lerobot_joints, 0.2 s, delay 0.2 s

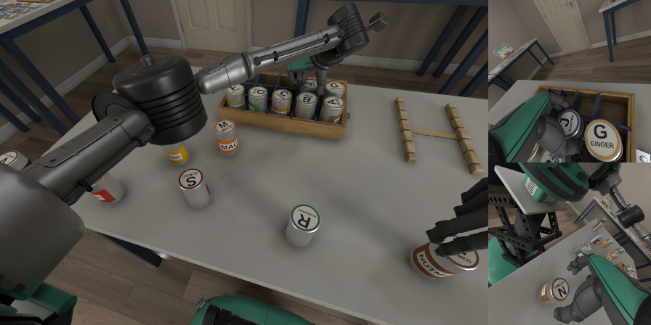R joints 91 91 -79 129 125 -77 -71, 324 -236 931, 2 0 -100, -27 96 0, 74, tips 15 2 124, 24 91 126, 7 91 126, -10 40 66, -21 39 59. L joints 90 2 -78 52 37 -87 96, 694 22 889, 11 -9 -99, -71 -70 -1, 47, tips 15 -12 125, 24 -74 125, 6 -74 125, -11 -43 55, -22 -42 50. Torso joints 204. Base. Head 17 43. Camera 152 24 1244, 57 21 -79, 29 -96 -5
{"right_j1.pos": 90.6, "right_j2.pos": 90.6, "right_j3.pos": -79.0, "right_j4.pos": 128.9, "right_j5.pos": 125.1, "right_j6.pos": -76.6, "right_j7.pos": -71.3, "right_grip.pos": 77, "right_thumb_x.pos": 15.2, "right_thumb_y.pos": 2.0, "right_thumb_z.pos": 124.5, "right_index_x.pos": 24.0, "right_index_y.pos": 91.4, "right_index_z.pos": 125.7, "right_middle_x.pos": 6.7, "right_middle_y.pos": 91.3, "right_middle_z.pos": 125.7, "right_ring_x.pos": -9.6, "right_ring_y.pos": 40.4, "right_ring_z.pos": 65.9, "right_little_x.pos": -21.4, "right_little_y.pos": 39.5, "right_little_z.pos": 59.2, "left_j1.pos": 89.8, "left_j2.pos": 2.3, "left_j3.pos": -78.4, "left_j4.pos": 52.0, "left_j5.pos": 37.2, "left_j6.pos": -87.3, "left_j7.pos": 95.9, "left_grip.pos": 48, "left_thumb_x.pos": 15.1, "left_thumb_y.pos": -12.1, "left_thumb_z.pos": 124.6, "left_index_x.pos": 24.2, "left_index_y.pos": -73.5, "left_index_z.pos": 125.2, "left_middle_x.pos": 6.1, "left_middle_y.pos": -73.8, "left_middle_z.pos": 125.0, "left_ring_x.pos": -10.5, "left_ring_y.pos": -43.3, "left_ring_z.pos": 55.5, "left_little_x.pos": -22.2, "left_little_y.pos": -42.0, "left_little_z.pos": 50.5, "t1.pos": 204.2, "forward.pos": 0.0, "left.pos": 0.0, "turn_left.pos": 0.0, "pan.pos": 17.1, "tilt.pos": 43.0}

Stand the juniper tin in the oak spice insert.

{"right_j1.pos": 90.6, "right_j2.pos": 90.6, "right_j3.pos": -79.0, "right_j4.pos": 128.9, "right_j5.pos": 125.1, "right_j6.pos": -76.6, "right_j7.pos": -71.3, "right_grip.pos": 78, "right_thumb_x.pos": 15.3, "right_thumb_y.pos": 1.6, "right_thumb_z.pos": 124.4, "right_index_x.pos": 23.9, "right_index_y.pos": 91.6, "right_index_z.pos": 125.7, "right_middle_x.pos": 6.6, "right_middle_y.pos": 91.4, "right_middle_z.pos": 125.7, "right_ring_x.pos": -9.6, "right_ring_y.pos": 40.5, "right_ring_z.pos": 66.0, "right_little_x.pos": -20.7, "right_little_y.pos": 39.4, "right_little_z.pos": 58.9, "left_j1.pos": 91.4, "left_j2.pos": 3.4, "left_j3.pos": -77.0, "left_j4.pos": 54.2, "left_j5.pos": 37.7, "left_j6.pos": -89.7, "left_j7.pos": 94.9, "left_grip.pos": 73, "left_thumb_x.pos": 15.1, "left_thumb_y.pos": -1.5, "left_thumb_z.pos": 124.6, "left_index_x.pos": 24.2, "left_index_y.pos": -89.4, "left_index_z.pos": 125.3, "left_middle_x.pos": 6.1, "left_middle_y.pos": -89.2, "left_middle_z.pos": 125.1, "left_ring_x.pos": -10.5, "left_ring_y.pos": -41.7, "left_ring_z.pos": 59.6, "left_little_x.pos": -21.8, "left_little_y.pos": -39.9, "left_little_z.pos": 54.1, "t1.pos": 204.3, "forward.pos": -0.1, "left.pos": 0.0, "turn_left.pos": 0.0, "pan.pos": 16.9, "tilt.pos": 42.9}
